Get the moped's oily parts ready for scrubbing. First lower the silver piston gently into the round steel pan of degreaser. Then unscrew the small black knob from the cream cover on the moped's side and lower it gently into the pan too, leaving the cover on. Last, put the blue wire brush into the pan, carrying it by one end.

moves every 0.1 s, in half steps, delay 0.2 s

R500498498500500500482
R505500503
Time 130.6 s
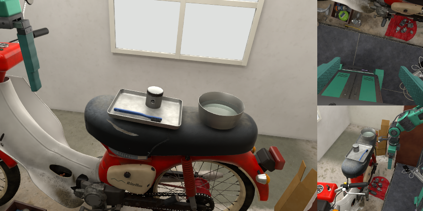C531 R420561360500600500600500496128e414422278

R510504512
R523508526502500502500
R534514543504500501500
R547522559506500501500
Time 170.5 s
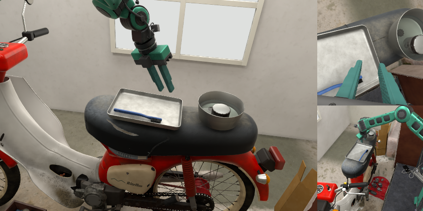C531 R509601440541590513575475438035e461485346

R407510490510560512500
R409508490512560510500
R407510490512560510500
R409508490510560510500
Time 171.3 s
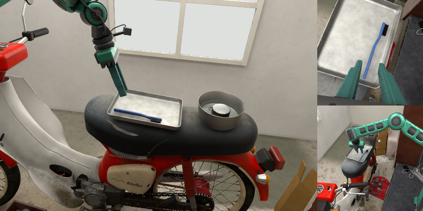C531 R471605437531595497502496400035e448493356

R487500494502508502500
hold
hold
hold
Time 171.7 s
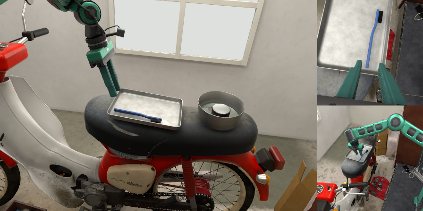C531 R465605437528596496489499401035e446493357

R499508496499500496494
R499518496500502490500
R498536498499504482500
R500548500500504478500e422572542
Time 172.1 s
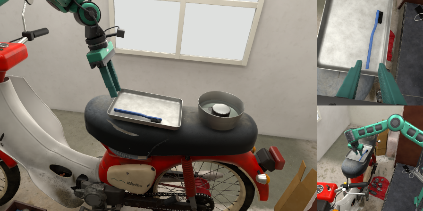C531 R465606437529596495489499401035e445494357

R504556499499502482500e434574538
R515548495500502488500
R517542493
R511530494
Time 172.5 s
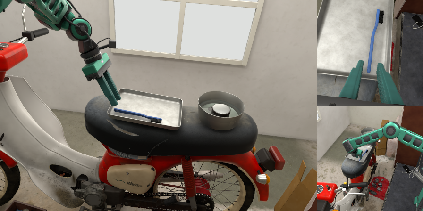C531 R466617438542590494486500401029e436501362

R513520494
R509516494
R505506495
R501500496
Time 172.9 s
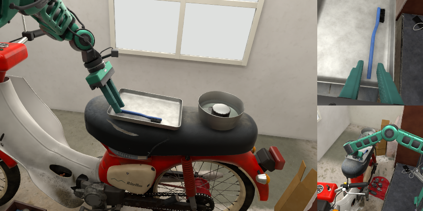C531 R469624438544590493486500401029e436506363

hold
R499498496500500500470
hold
hold
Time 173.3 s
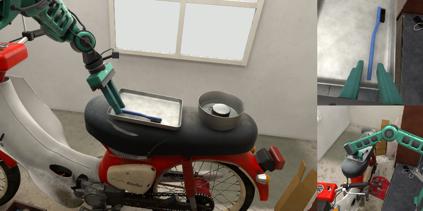C531 R469625438544590494486500401029e437507363

R501498494
hold
hold
hold
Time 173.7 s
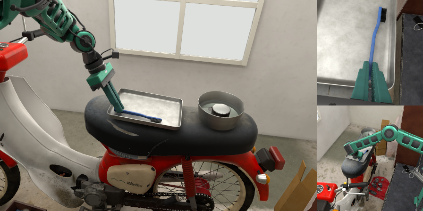C531 R469625438544590494486500401006e436507364

hold
R501488496
R503472495
R505448493
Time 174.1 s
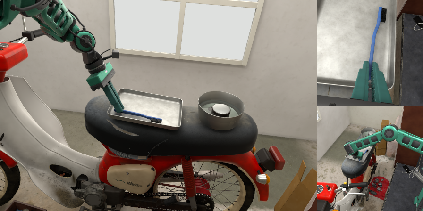C531 R469624438544590494486500401006e437507364

R505430493
R507410493
R513398492500500500500
R529398491500496502500
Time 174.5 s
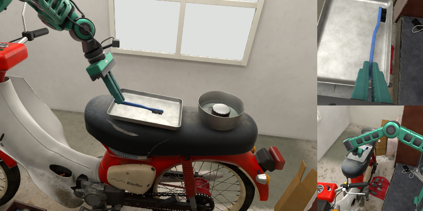C531 R470612438543590494486500401006e437500362

R549412491499490506500
R576438491498484511500
R594460491500478512500e558504486
R602478492500476514500
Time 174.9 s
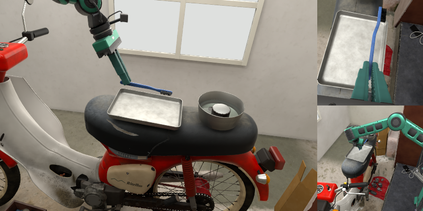C531 R478592437541591496492500400006e439487356

R606482491501474516500
R606486491500474514500
R606486491500474514500
R606486491500474514500
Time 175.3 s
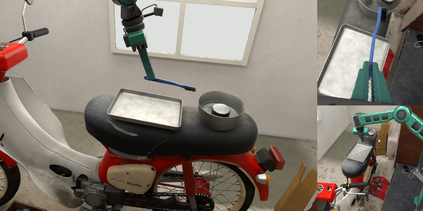C531 R501588436531595502510499401006e454482348

R606488489500476514500
R600494488500478514500
R599502486500478514500
R589508488502480512500
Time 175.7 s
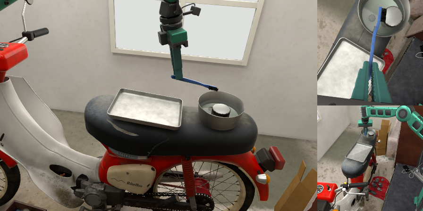C531 R524585435520598507528501404006e466486344

R571510487501486508500
R547510490501490504500
R527504491500494502500
R510500490
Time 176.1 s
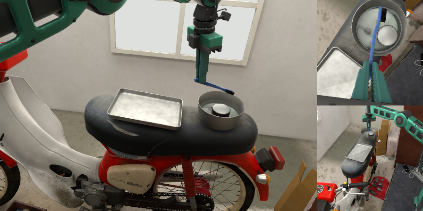C531 R542587433511599508541503409006e474502346

hold
R496498491502500500500
hold
hold
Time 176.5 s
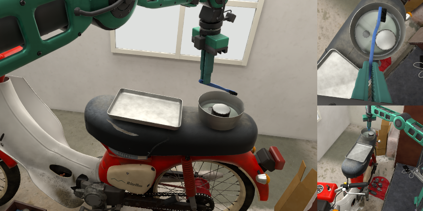C531 R544587433510599509543504410006e475508347

R496510491
R497522492
R497540492
R497548494502500498500
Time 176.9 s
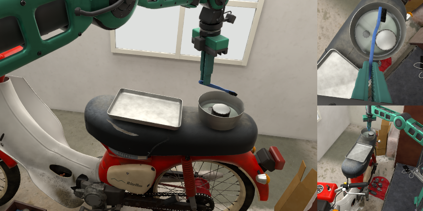C531 R544588433510599509543504410006e476508347

R497546494
R497538494
R499532492e493572519
R499528492e493572518
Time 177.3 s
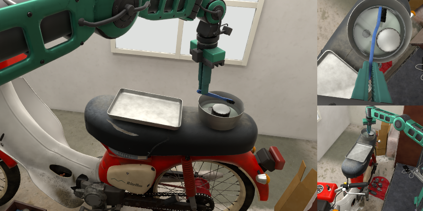C531 R544599434510599509543504410006e476511347

R497528492e493564516
R497528492e494560513
R495526493e494560513
R497522492e494558511
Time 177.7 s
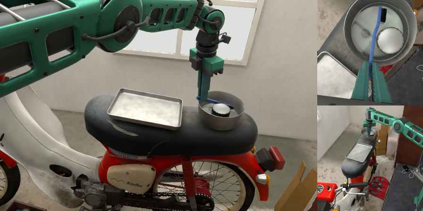C531 R545605434511599509543504410006e477517348

R497516492e494554511
R496514491500500500515e494552511
R494508491e494546509
Re494542509
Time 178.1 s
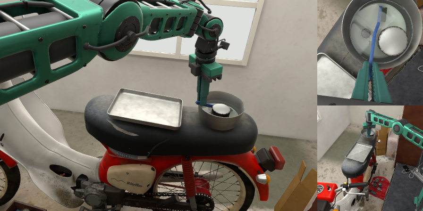C531 R545610435511599509543504410006e477521349

hold
hold
hold
hold
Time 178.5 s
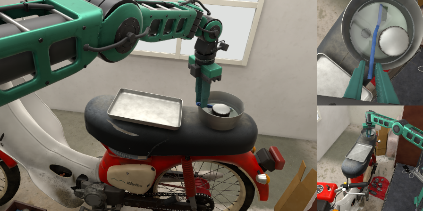C531 R545611435511599509543503410021e477522349

hold
R496488487
R496474487
R495452485
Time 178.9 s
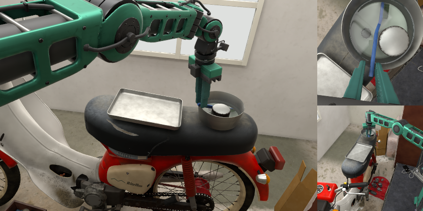C531 R545611435510599509543503410021e477522349

R495434481502502500540e491492506
R495414470502502500540e493466497
R495412462500500500540
R499416458500500500540
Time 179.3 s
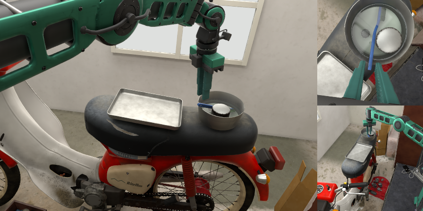C531 R545600433511599509543504410021e477514347

R499430460500502502529
R498454468
R498474478500500500500
R498488486
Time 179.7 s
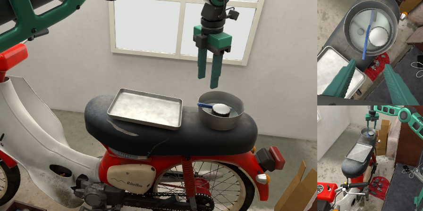C531 R545583426511599510543504410061e478495340

R497496492
hold
R499498494
hold
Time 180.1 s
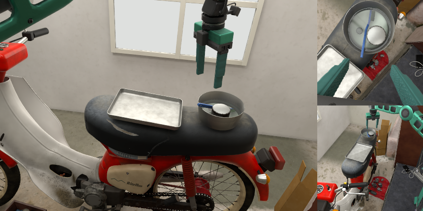C531 R544581425511599509543504410089e478491338

hold
hold
hold
hold
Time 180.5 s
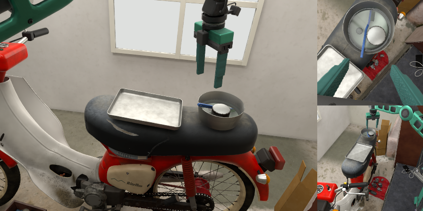C531 R545581425511599509543504410089e478491338

hold
hold
hold
hold
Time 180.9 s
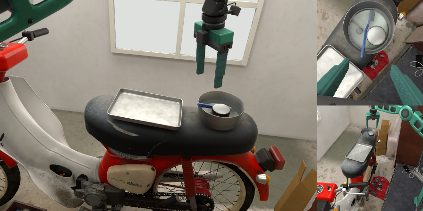C531 R545581425511599509543504410089e478491338

hold
hold
hold
hold
